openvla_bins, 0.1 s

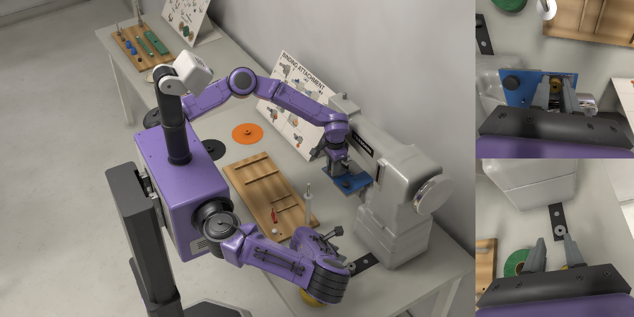R 328 315 1809, 62 31 72, 46 60 -65, 34. L 335 39 1947, 7 71 70, -37 -63 68, 22. Base. Camera 1627, -6 -71 -70

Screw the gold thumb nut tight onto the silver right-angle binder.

128 128 128 128 128 128 93 128 128 128 125 97 98 102 128 128 128
